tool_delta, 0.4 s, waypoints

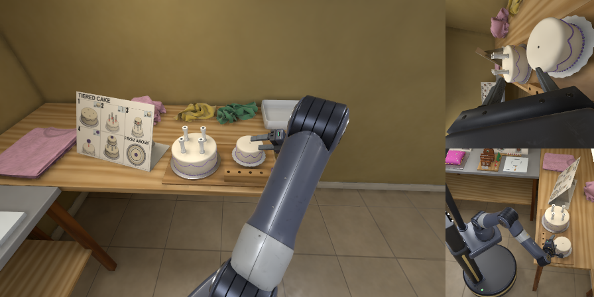R 143 532 633, -83 41 37, 52 81 26, 68. Base. Camera 693, 0 66 75, 100 0 0

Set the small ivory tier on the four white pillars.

R525548446521499535516 B500500500
